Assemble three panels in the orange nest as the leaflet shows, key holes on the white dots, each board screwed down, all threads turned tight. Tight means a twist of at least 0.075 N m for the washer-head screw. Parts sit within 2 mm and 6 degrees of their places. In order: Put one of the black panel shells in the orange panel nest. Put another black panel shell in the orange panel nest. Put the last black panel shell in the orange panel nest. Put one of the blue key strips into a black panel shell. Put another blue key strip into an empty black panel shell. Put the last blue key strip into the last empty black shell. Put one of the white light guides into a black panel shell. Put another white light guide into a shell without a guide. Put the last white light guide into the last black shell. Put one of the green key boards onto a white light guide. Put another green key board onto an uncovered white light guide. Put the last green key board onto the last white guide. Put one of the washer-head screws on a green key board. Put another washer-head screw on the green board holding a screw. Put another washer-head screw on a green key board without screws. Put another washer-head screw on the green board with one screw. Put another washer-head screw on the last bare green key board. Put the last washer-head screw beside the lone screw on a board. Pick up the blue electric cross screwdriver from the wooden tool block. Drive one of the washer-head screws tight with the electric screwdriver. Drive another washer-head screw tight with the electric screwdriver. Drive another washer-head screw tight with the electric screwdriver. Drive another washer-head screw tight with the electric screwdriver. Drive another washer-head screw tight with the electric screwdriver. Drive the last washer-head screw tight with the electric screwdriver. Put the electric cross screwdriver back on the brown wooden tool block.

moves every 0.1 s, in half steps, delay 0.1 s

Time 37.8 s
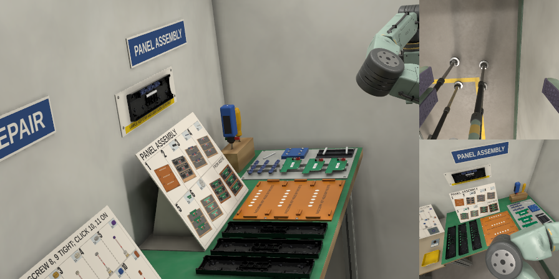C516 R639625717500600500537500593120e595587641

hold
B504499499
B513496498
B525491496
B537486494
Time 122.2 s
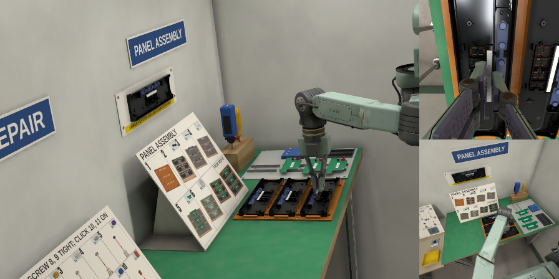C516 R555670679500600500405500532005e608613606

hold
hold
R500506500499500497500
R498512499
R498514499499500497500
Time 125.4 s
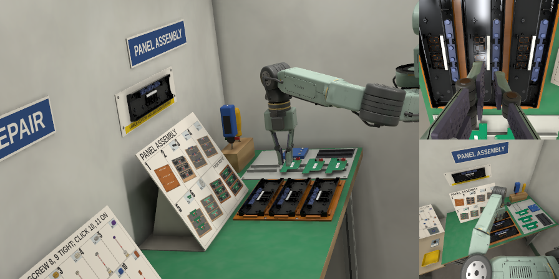C516 R534651687500600500405500532011e589602617

R503504513500506500507
R506506528500516500500
R511510546500526500500
R514512558500532500500
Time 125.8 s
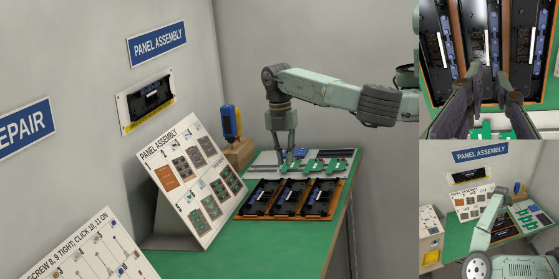C516 R535652693500600500409500542018e586602619

R515512565500536500500
R516512568500538500500
R516514568500536500500
R516514568500536500500
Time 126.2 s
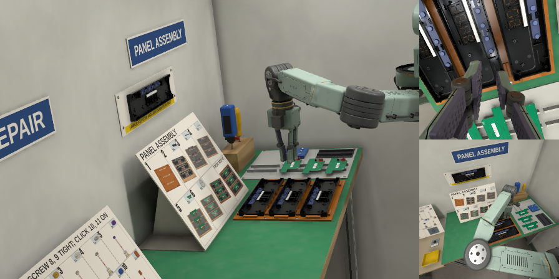C516 R538655707500600500424500565018e576604626

R517514569500538500500
R516512568500538500500
R517514571502538501500
R516514568503538499500
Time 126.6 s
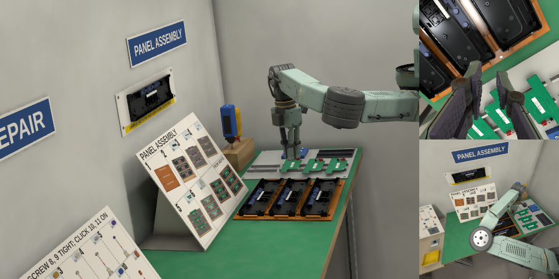C516 R542658722500600499445500584018e567605636

R516514568501538498500
R516512568500538500500
R516512568500536500500
R516514568502538501500
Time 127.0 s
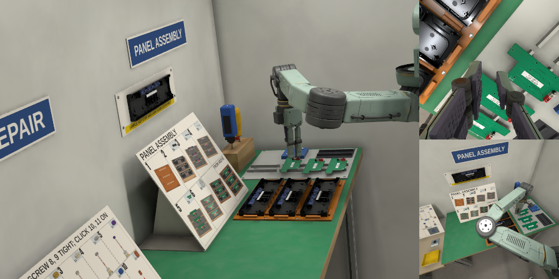C516 R545661737500600499471501596018e558607648

R516514568502538501500
R516512568500538500500
R516512568500536500500
R518514567502536501500
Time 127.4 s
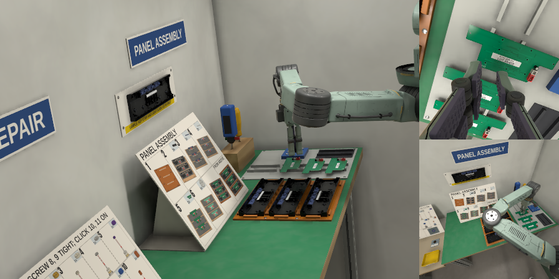C516 R548664752500600499499501600018e551608662

R517514566502536501500
R514512558500534500500
R511508546500526500500
R507506530502516501500
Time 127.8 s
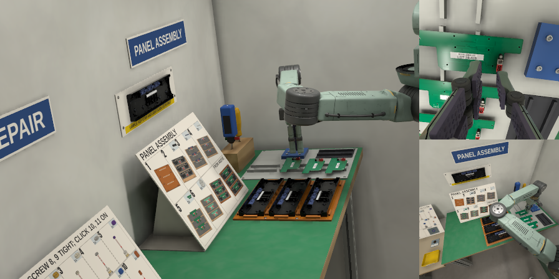C516 R551666764500600499523501597018e548610674

R504502515502508501500
hold
hold
hold
R496516498
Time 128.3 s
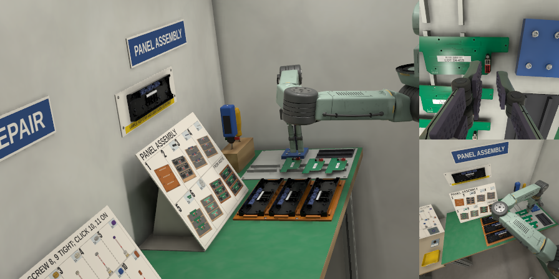C516 R552666766500600500526500596018e547610676

R496530496
R497534496
R501530498
R500518500
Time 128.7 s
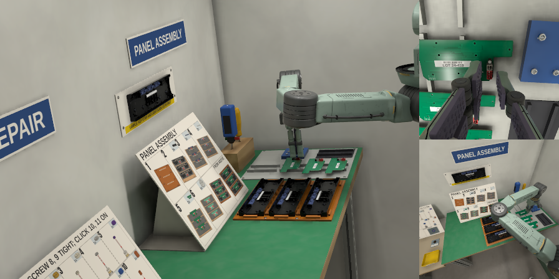C516 R551672766500600500526500597018e547613675

hold
hold
hold
R500500500500500500489
hold
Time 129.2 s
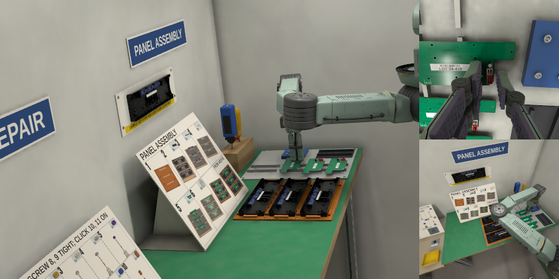C516 R551674766500600500526500597018e547614675

hold
hold
hold
hold
R500500500500500500497
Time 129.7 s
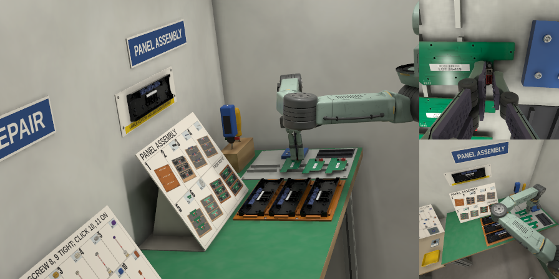C516 R551674766499600500526500597007e547614675

hold
R500488500
R500468500
R491462482
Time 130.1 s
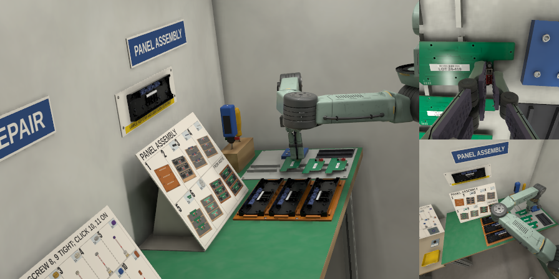C516 R551671766500600500526500597007e547612675

R475470447500502500500
R460484418
R455496406
R454504404500502500500
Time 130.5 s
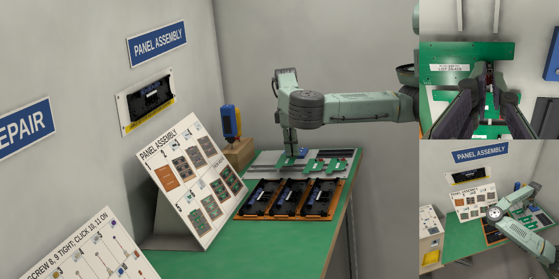C516 R544667750500600500527500596007e551611660

R453506405498504499500
R454504404
R456504405
R454506404500502500500e542516434
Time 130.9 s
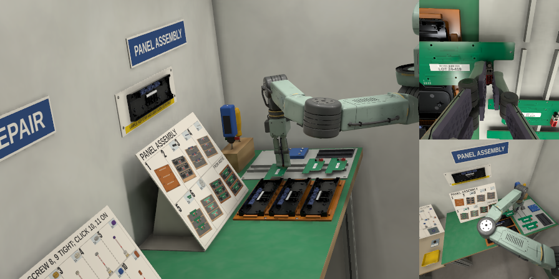C516 R535668732500600500529500596007e558613647

R454506404e542520438
R455504406500502500500
R457504412499502502500
R465506427497502501500
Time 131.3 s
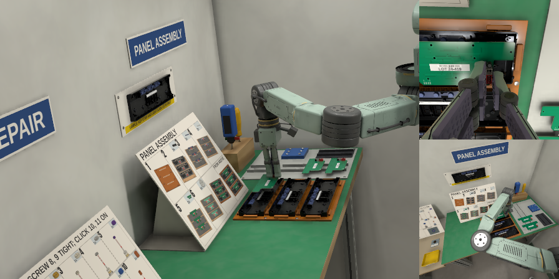C516 R525669709500600501531499595007e569617631

R473502446
R485500468
R494500486
hold
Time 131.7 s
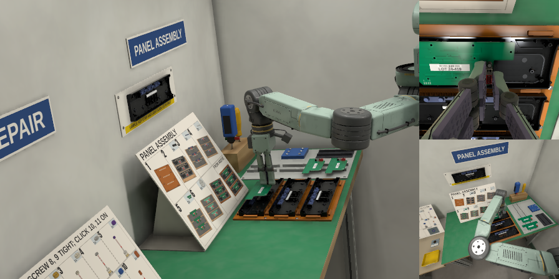C516 R521669701500600500531500595007e572617627

hold
hold
hold
R502510501499500502500
R502518501500500504500
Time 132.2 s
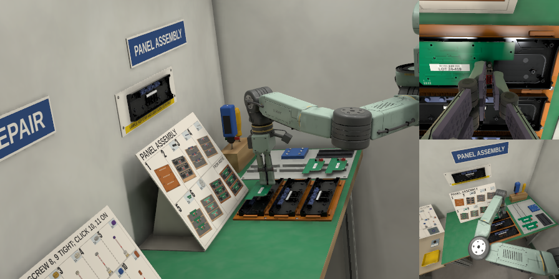C516 R521669701500600500531500595007e572617627

R500520500
R500516500
R500510500
hold
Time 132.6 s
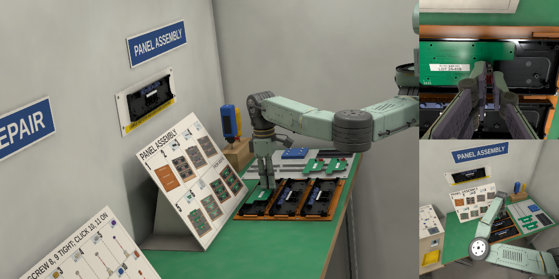C516 R521673701498600500531501595007e573619627

hold
R500500500500500500506
hold
hold
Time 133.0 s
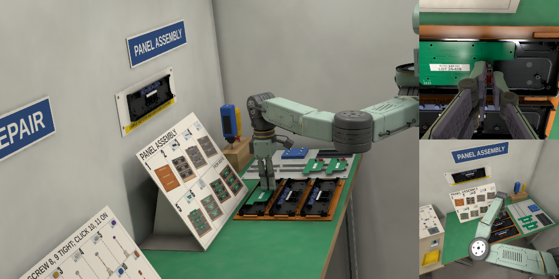C516 R521673701498600500531501595010e573619627

hold
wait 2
R500496500
R500480500
R504464504
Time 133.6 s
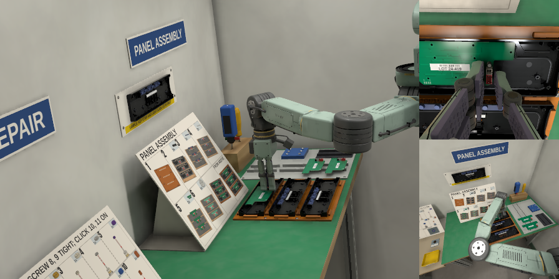C516 R521673701498600500531501595013e573618627

R529466532
R556478563
R568490578
R574496581
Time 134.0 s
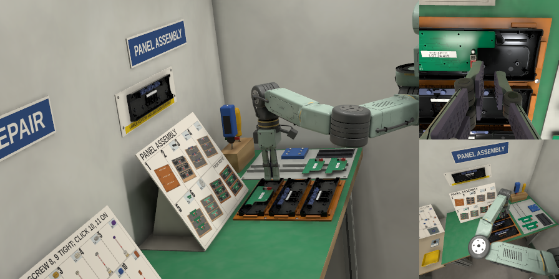C516 R529667710498600500531501595013e569614631

R574500581501500498500
R574500581
R573500583
R572500580502502496500
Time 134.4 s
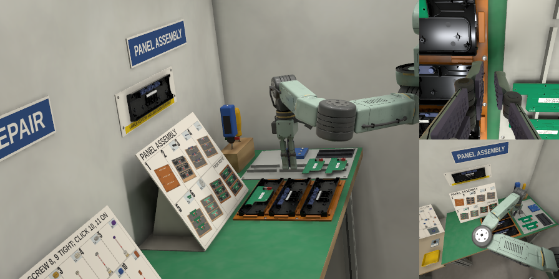C516 R543666726498600500531501595013e563613638

R572500580
R572500580501500498500
R569500576
R562502568501500498500
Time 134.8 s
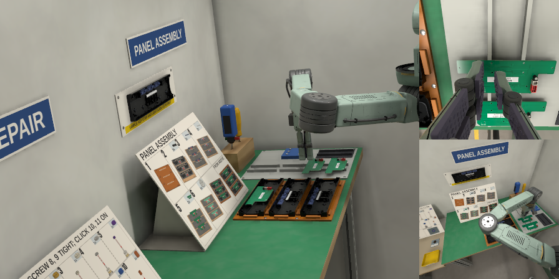C516 R560666745499600500531501595013e553609658

R546500552
R533500536
R515500519
hold
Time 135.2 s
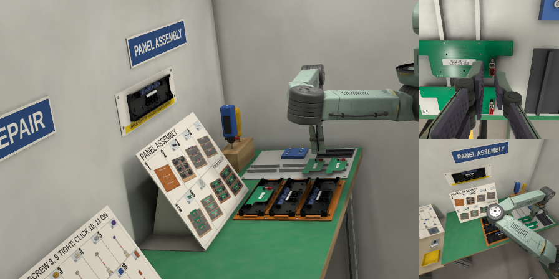C516 R569666756499600500532501595013e549608668

R500500500
hold
R500502500500500500505
R499514497
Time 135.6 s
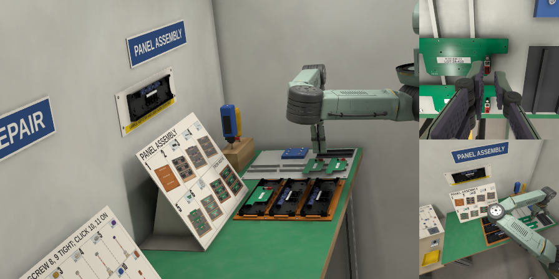C516 R570667756500600500531500595013e549608668

R498528495
R497534496
R498530499
R500518500
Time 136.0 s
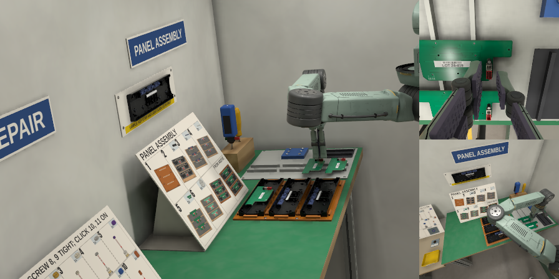C516 R569672755500600500531500595018e549611667

hold
hold
hold
R500500500500500500489
hold
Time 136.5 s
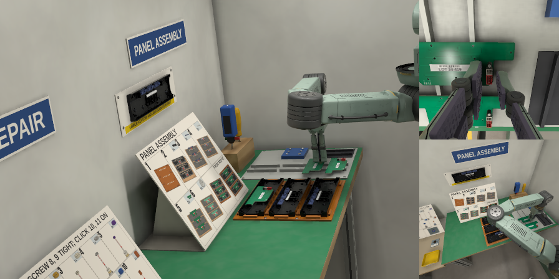C516 R569674755500600500531500595018e549611667

hold
hold
hold
hold
R500498500500500500497
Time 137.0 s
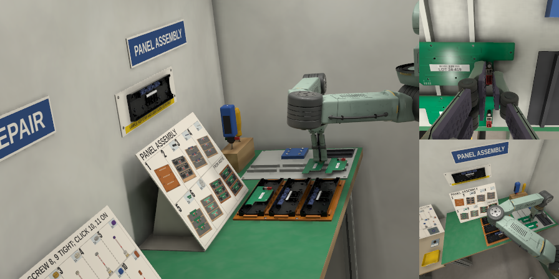C516 R569674755500600500531500595007e549611667

hold
R500490500
R500472500
R493464483
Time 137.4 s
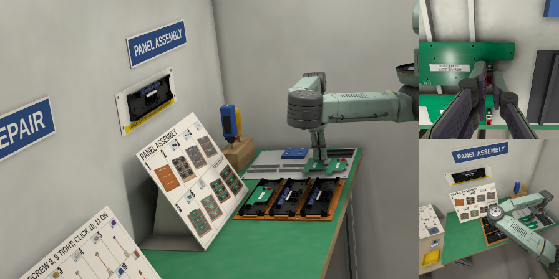C516 R569671755500600500531500595007e549610667

R477470451
R464482424e530510417
R458494413e539520403
R457504410e546520402
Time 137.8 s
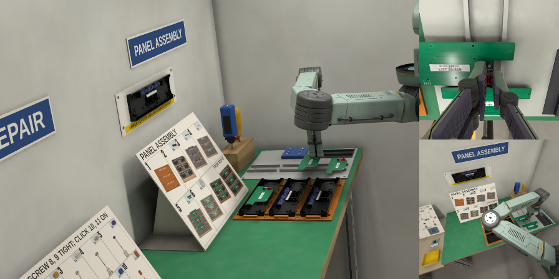C516 R563667741500600500531500595007e556611651

R458506408e552518408
R458506408e556512418
R456506407e560516418
R457506410e559518429
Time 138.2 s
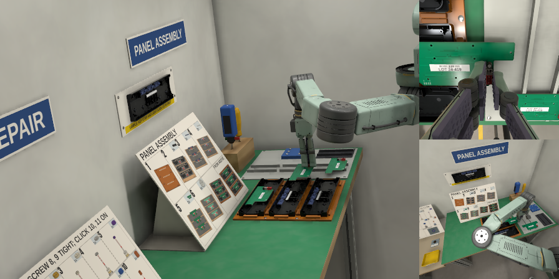C516 R554668721500600500531500595007e568615632

R457504410e562510437
R459504411e561508443
R461504416e553514455
R466504432e540512468
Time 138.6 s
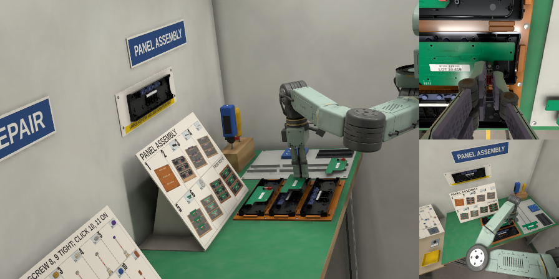C516 R545669702500600500531500595007e581618619

R477504451e532504476
R487502471e517500488
R495500488
hold
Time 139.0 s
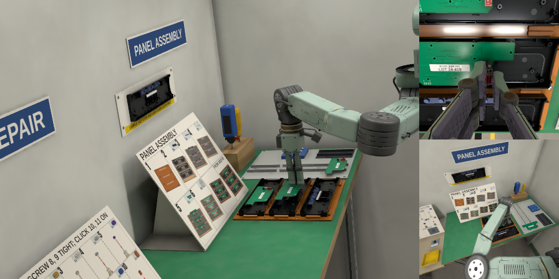C516 R542669694500600500531500595007e586619616

hold
hold
hold
R500508500
R500518500502500501500
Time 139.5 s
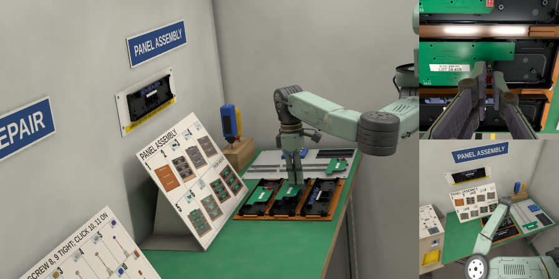C516 R542669695500600500531500595007e586619616

R500520500
R500516500
hold
R500502500
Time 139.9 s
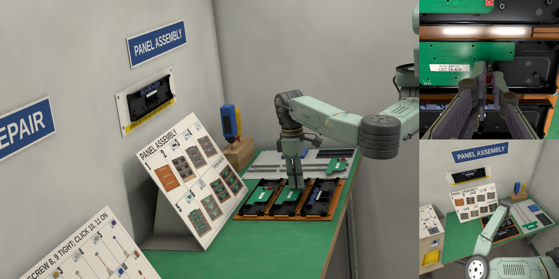C516 R542673695499600501531500595007e586621616

hold
hold
R500500500501500498506
hold
hold
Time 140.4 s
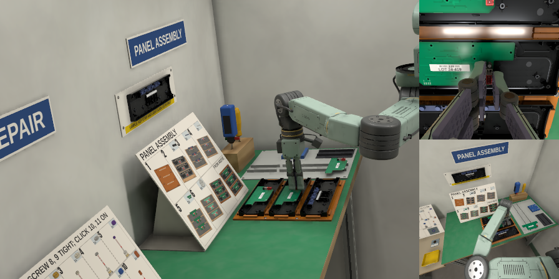C516 R542673695500600501531499595011e586622616

hold
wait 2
R500490500
R500470500
R514462516
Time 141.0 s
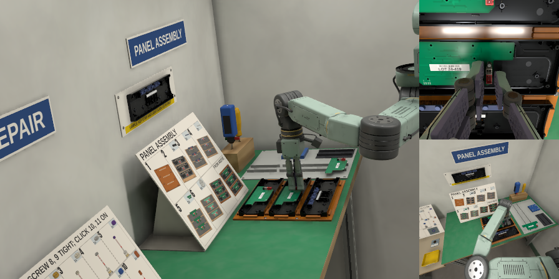C516 R542672695500600501531499595013e586620616

R541472549
R559484574
R567494582
R568500583500500500500
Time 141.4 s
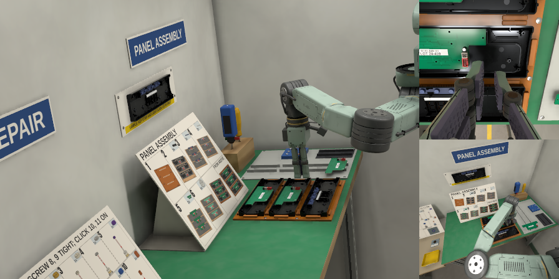C516 R551666706500600501531499595013e579616622

R568502583
R568500583
R569500581
R568500580
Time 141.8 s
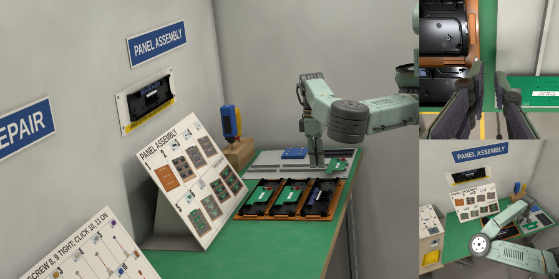C516 R565666724499600500531500595013e565611636

R568500583
R568500580
R561500575
R552500566501500498500
